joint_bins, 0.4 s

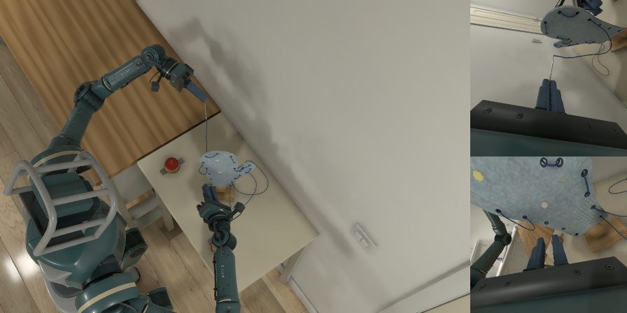R joints 85 47 -101 112 -35 13 -19, 448 14 179, 18 94 -30, 62 -35 -70, 15. L joints 56 54 -22 91 -65 69 -134, 543 239 359, 42 -87 -27, -2 29 -96, 1. Torso joints 404. Base. Camera 205 -553 1754, 22 36 -91, 89 -45 3

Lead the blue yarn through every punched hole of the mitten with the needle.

129 125 128 126 128 127 129 35 110 113 110 129 138 121 135 1 127 128 128 128
